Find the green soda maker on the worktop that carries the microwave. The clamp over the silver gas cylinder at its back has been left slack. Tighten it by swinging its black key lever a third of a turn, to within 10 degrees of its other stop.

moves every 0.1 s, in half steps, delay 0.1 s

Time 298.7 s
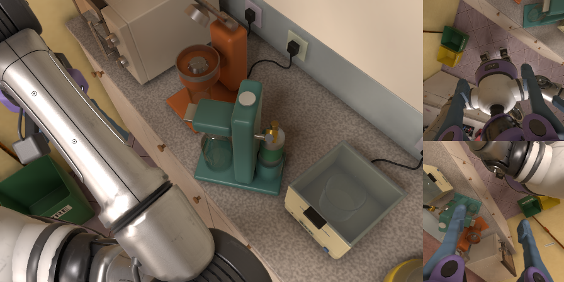C560 R445606313500600500401500513100e491589259 L401602347500600500599500488100e333579318

hold
R504506498498502504500
R510514495497506510500
R519524492494510521500
R529532490490512529500
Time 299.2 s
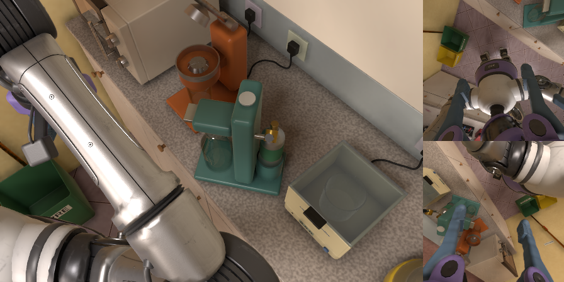C560 R446609312494600498401495516100e493591259 L401602347500600500599500488100e333579318

R533534489491514533500
R533534489491516533496
R533532487488516531500
R533530489488514531500
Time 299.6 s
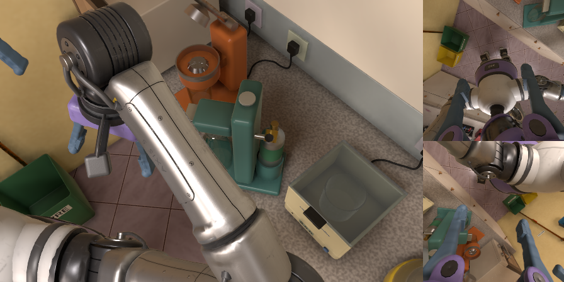C560 R453616310469595493408472528096e506605257 L401602347500600500599500488100e333579318

R535530491490514531500
R537528491490516531495
R537526491489516533500
R538524493489514533496
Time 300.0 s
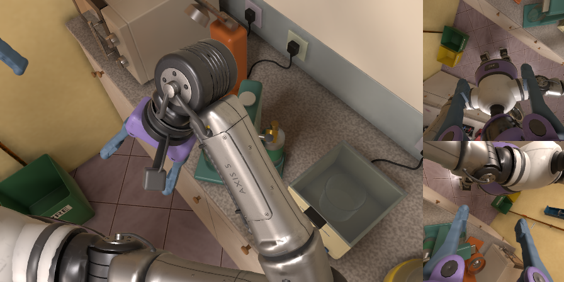C560 R461623307445583491422453541091e519625258 L401602347500600500599500488100e333579318

R538522495490514531500
R538520495490514531496e522656597
R540520497488514531500e502634580
R542518497486514531495e490602529
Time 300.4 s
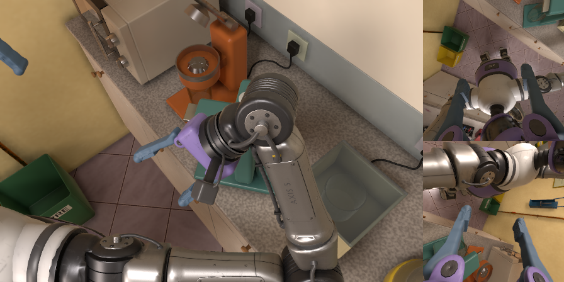C560 R471628306423564493444438555083e527664277 L401602347500600500599500488100e333579318

R544516495488514531500e487580491
R544514495490514531494e485570483
R546512498488514531500e483564485
R546510502488514531494e481558491
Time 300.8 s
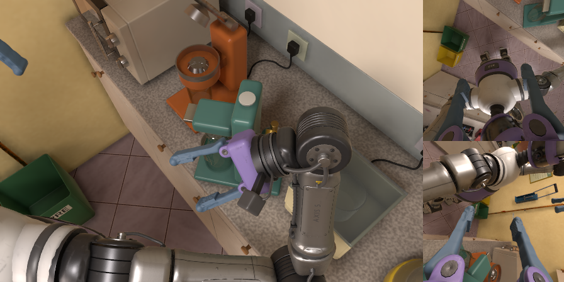C560 R480631305411545497464432564072e524678276 L401602347500600500599500488100e333579318

R546508502490514531500e480554498
R546506502490516531494e478552498
R548504504489516533500e480542498
R551502508489514533494e482536495
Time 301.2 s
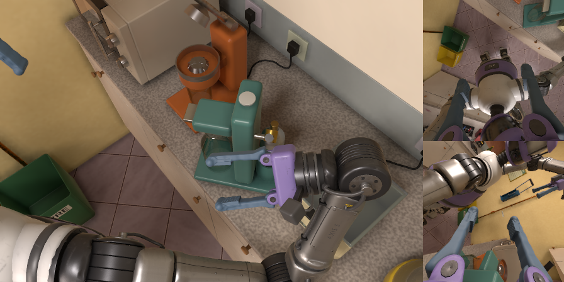C560 R490633306402521506490432573060e520690275 L401602347500600500599500488100e333579318

R553500510490514531500e486528495
R553500512490514531494e488524495
R555498516491514533500e488520495
R558496519489516533500
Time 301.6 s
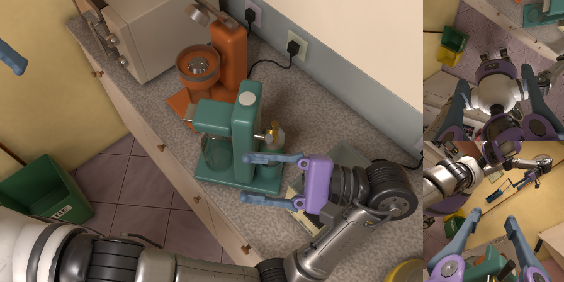C560 R504632309402494518518440578048e515698273 L401602347500600500599500488100e333579318

R560494527488516531500
R561494539490516531500
R552496546492512527500
R538502545495508516497
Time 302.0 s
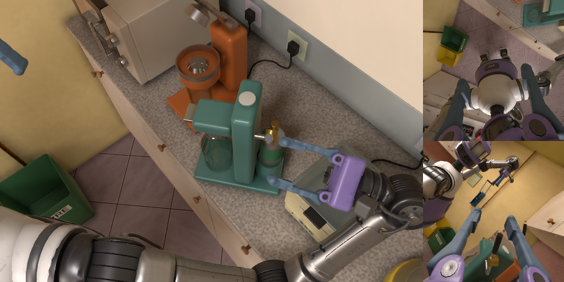C560 R516632316407475529537452579048e515699273 L401602347500600500599500488100e333579318

R521502534497504508497
R507502515498502502500
R500500502
hold
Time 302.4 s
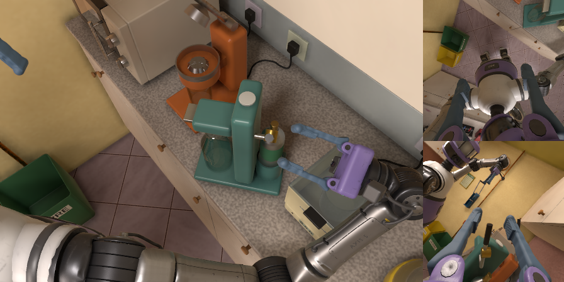C560 R520632322410471531542456579045e515699275 L401602347500600500599500488100e333579318

hold
hold
R493508511500500500496
R484518521500500500490
R478524526
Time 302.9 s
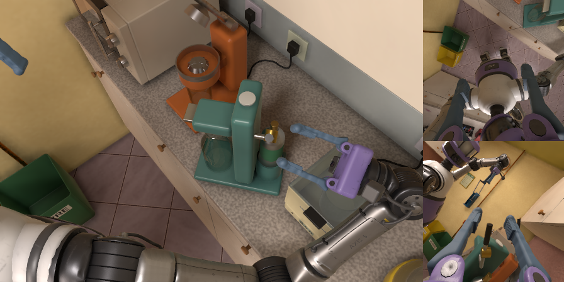C560 R519633323410471532542456579045e514700275 L401602347500600500599500488100e333579318

R478526528500500500488
R482524526
R484520521e492512497
R487514515
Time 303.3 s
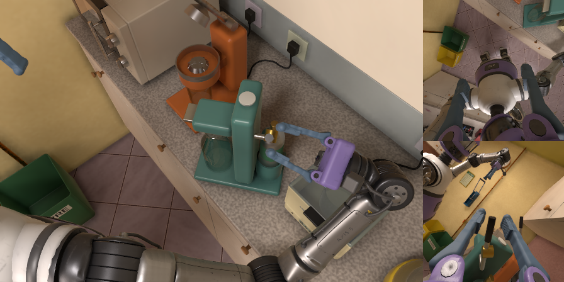C560 R515638328410471531542456579032e512703276 L401602347500600500599500488100e333579318

R491510509
hold
R498502502500500500497
R500500502500500500468
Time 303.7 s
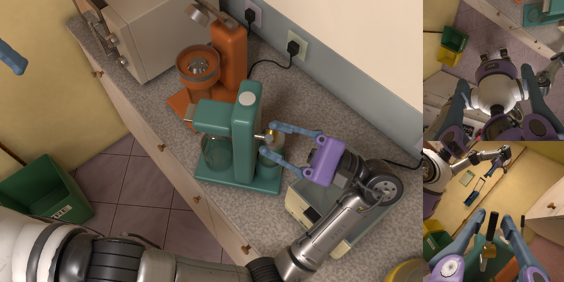C560 R512640330410471531542456579032e511705275 L401602347500600500599500488100e333579318

hold
hold
hold
R502500500498500500500
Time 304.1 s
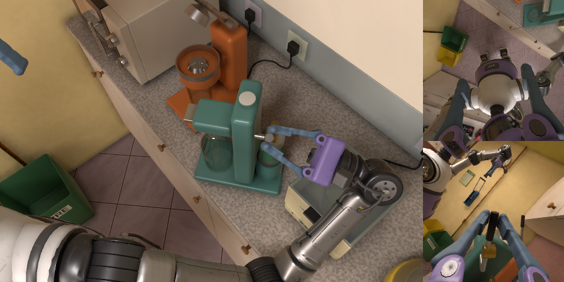C560 R512640331410471531542455579015e511705276 L401602347500600500599500488100e333579318

R502498504490500503500
R503496508480500506500
R503496508480500506500
hold
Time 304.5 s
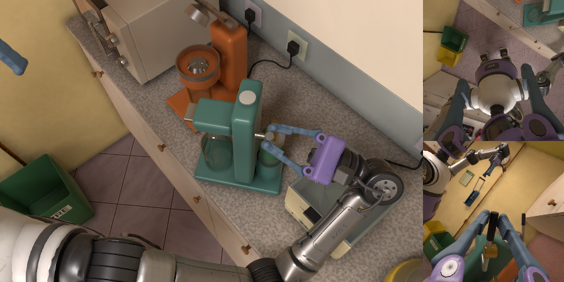C560 R512640331410472533542461582016e511704275 L401602347500600500599500488100e333579318

hold
hold
R500502498498500502514
R500504494500500500516
R500508498490498501500
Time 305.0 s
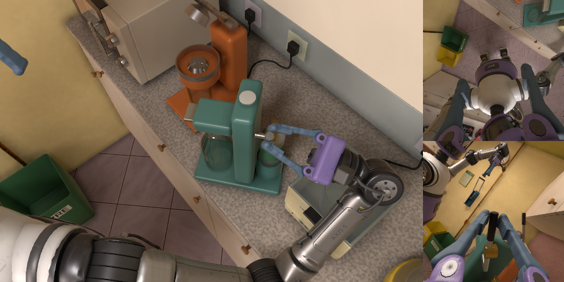C560 R512640331410471533542460582016e511704275 L401602347500600500599500488100e333579318

R500510506476498502518
R500510506470496502500
R500510504470496502503
R500510506472496502500
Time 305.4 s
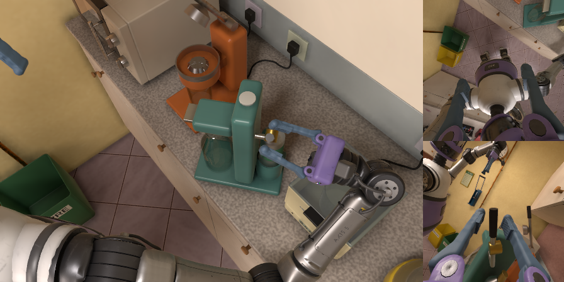C560 R513643332409477535540478589037e513702271 L401602347500600500599500488100e333579318

R500510506474496500500
R500506504484498499500
hold
R500500500
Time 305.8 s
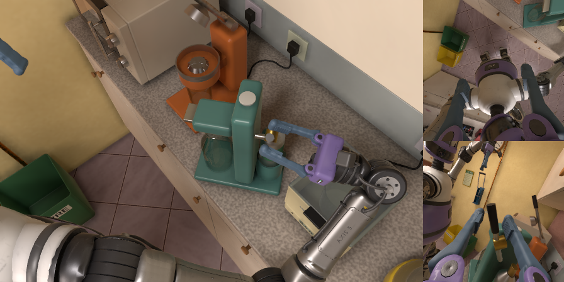C560 R513644333409481537539489592037e514700269 L401602347500600500599500488100e333579318

R500500500500500500463
hold
hold
hold
R500500500498500502500
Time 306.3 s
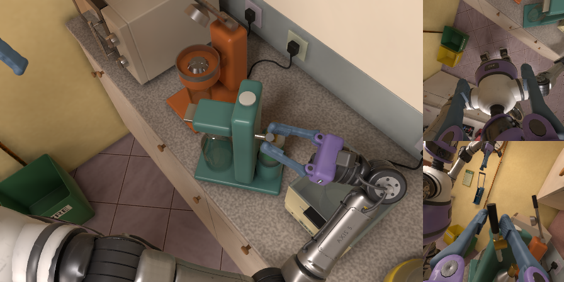C560 R513644333409481537539489591024e514700269 L401602347500600500599500488100e333579318

R500500502486498505500
R500498504477496508500
R500498504469494513500
R500498504465494515500
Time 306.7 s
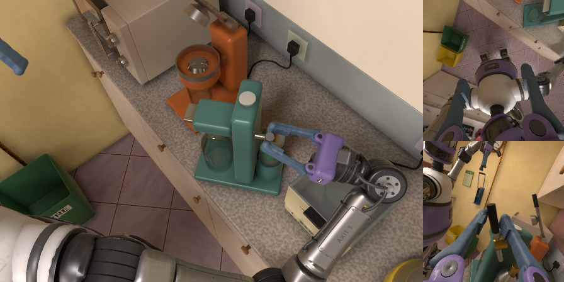C560 R513644333409482537538493592024e514699269 L401602347500600500599500488100e333579318

R500498502471496510500
R500500500
hold
R500500498487498507500
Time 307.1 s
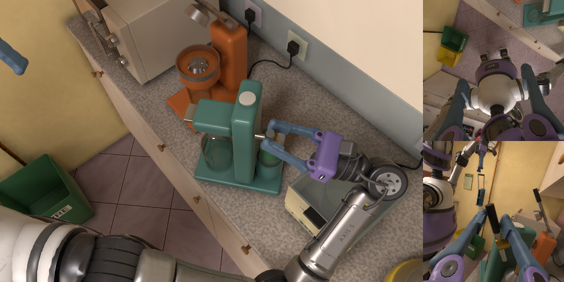C560 R513643334409482537537504593026e515697267 L401602347500600500599500488100e333579318

R500500500485498507500
R502498506477498508500
R503494514469498511500
R506492522461498513500
R508492525455498514500
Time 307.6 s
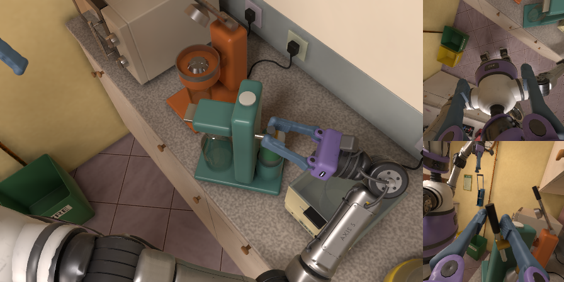C560 R513643336409483538537511592026e516696267 L401602347500600500599500488100e333579318

R508492529453498516500e519458484
R508494529453500516500
R508496529453500516500
R509498531453500514500
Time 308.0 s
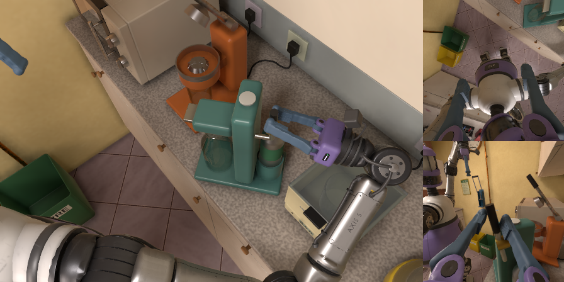C560 R515641342410487542535536587026e520688265 L401602347500600500599500488100e333579318

R509500531453500514500
R508502529455500514500
R508502525461500513500
R506502520465500511514
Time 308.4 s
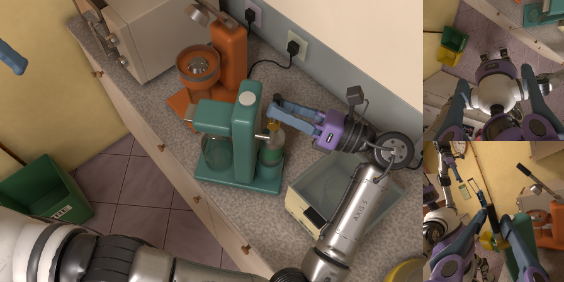C560 R517641349411492544531559574027e523680266 L401602347500600500599500488100e333579318

R503502512
hold
R500498500490502505500
R500498500496502502497
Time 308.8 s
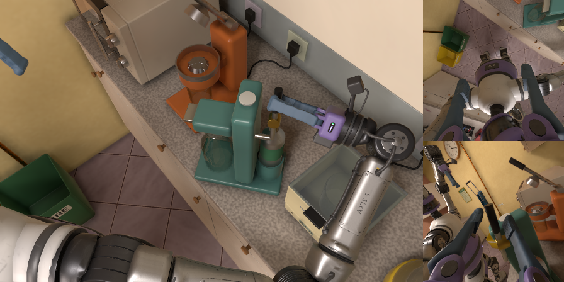C560 R517641351411494545529570565041e524676266 L401602347500600500599500488100e333579318

R502496502510502497500
R502494502521504492496
R500492502527506492500
R500490500529506492500
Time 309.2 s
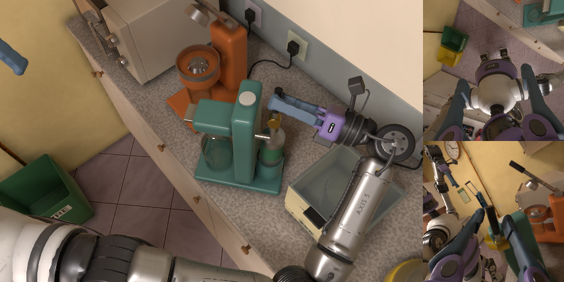C560 R518640352412493547531564570035e524677266 L401602347500600500599500488100e333579318

R502490500529506490500
R502490502529506490495e498506502
R500490502527504492500
R500492502527504492500
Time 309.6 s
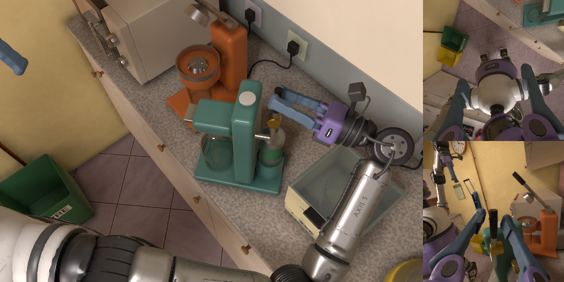C560 R518638352413488548539545581030e523680267 L401602347500600500599500488100e333579318

R502492500525504492500
R502494500520504494500
hold
R500498500504500500497
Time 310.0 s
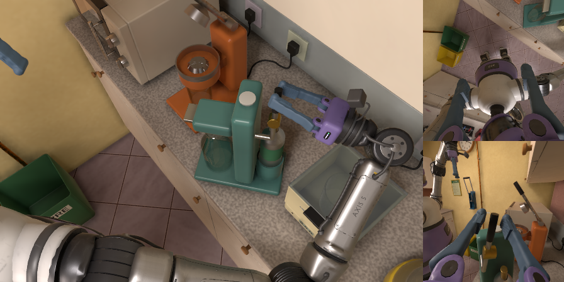C560 R518637352414484548544527586030e522682269 L401602347500600500599500488100e333579318

hold
R500500500500500500470
hold
hold
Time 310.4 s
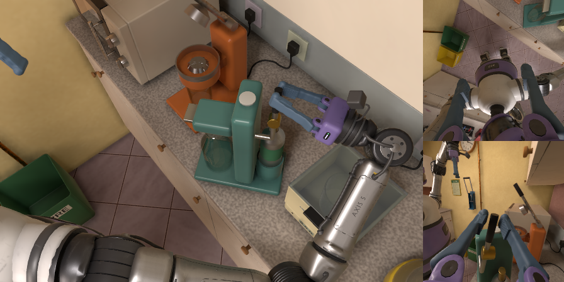C560 R518636352414483548544525586016e522682269 L401602347500600500599500488100e333579318

hold
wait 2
R500512502488500503500
R500522506478500506500
R503526516469500509500
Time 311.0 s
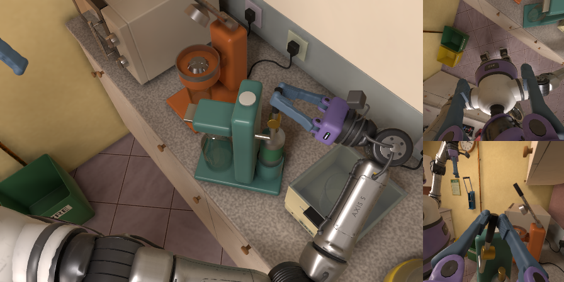C560 R518636352414483549544526586015e522682269 L401602347500600500599500488100e333579318

R506528528464500507500
R509530539460500507500
R511532543456500507500
R511536543457500509500
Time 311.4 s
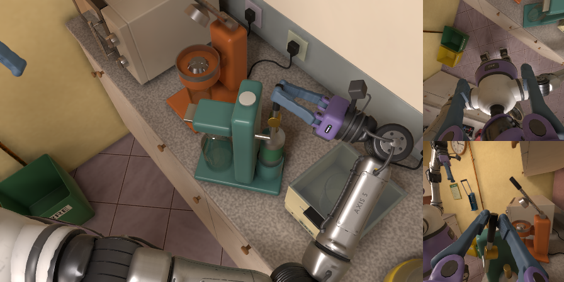C560 R519638356415488551541544580016e524677268 L401602346500600500599500488100e333579318

R509536543457502509500
R509540543458502507500
R509544541458500507500
R509548541458500507500
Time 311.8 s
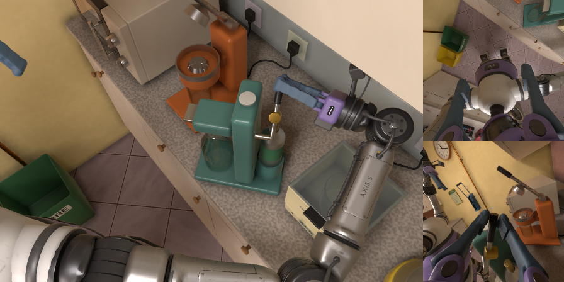C560 R521642363415496553537567564016e526666270 L401602346500600500599500488100e333579318

R509550539458502507500
R509554533460502507500
R506558530460502507500
R506560526460500507500
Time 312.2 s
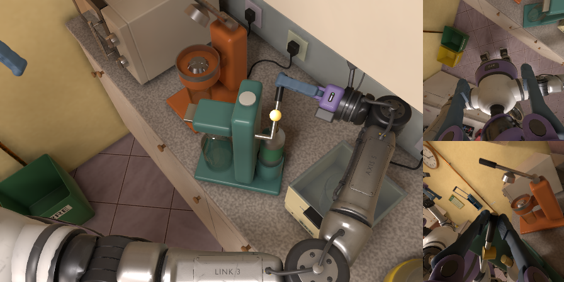C560 R523650370415505552532584544015e527648274 L401602346500600500599500488100e333579318

R504562522461500509500
R503562516461500509500
R503560512462500507500
R500556506468500505500
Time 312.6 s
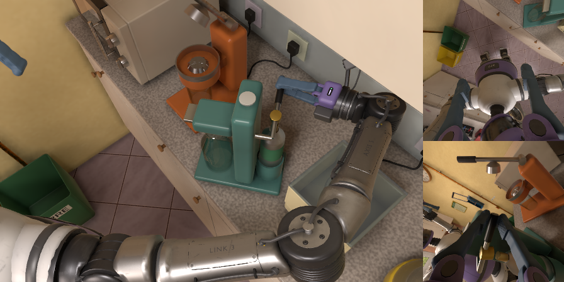C560 R524660374414512550525595519015e525640283 L401602347500600500599500488100e333579318

R500550504474500504500
R500542500480500502500
R500534500486500499500
hold
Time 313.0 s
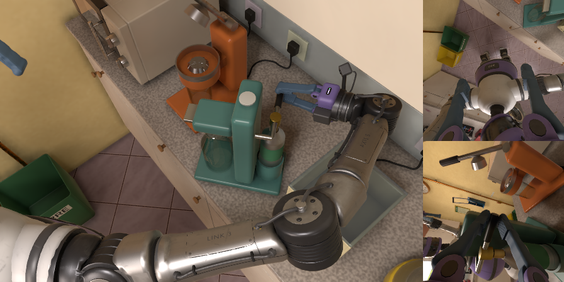C560 R524666375413517547519598500015e525638288 L401602347500600500599500488100e333579318

R500520500496500496500
hold
hold
R500516500498500496529
R500514498
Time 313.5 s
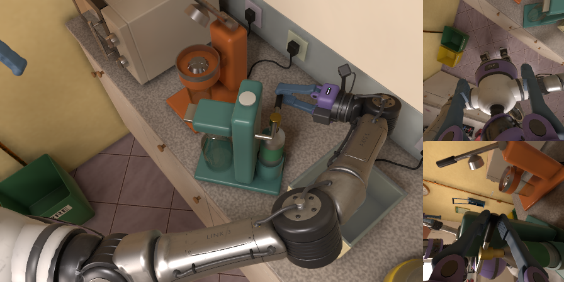C560 R524667375413518547519598497015e525638288 L401602347500600500599500488100e333579318

R507512493
R517496491
R529492484
R538492477500500500513
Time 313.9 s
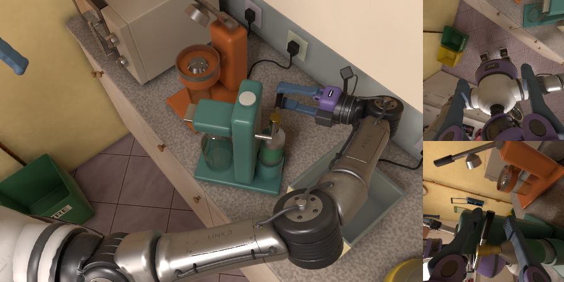C560 R526669374414520546520598496044e525638288 L401602347500600500599500488100e333579318

R545488466
R551484458500500500537
R550476442
R545470432500498500529
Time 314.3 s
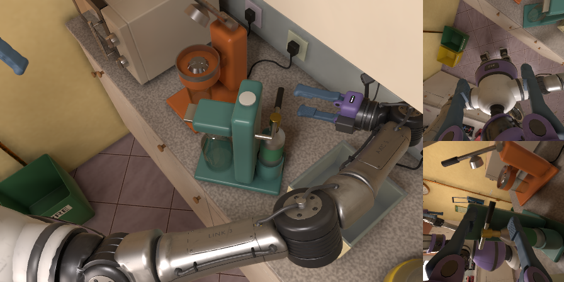C560 R538665365414520547520598496083e525640287 L401602347500600500599500488100e333579318

R531472437
R516480455500500500500
R506490475
R500496494
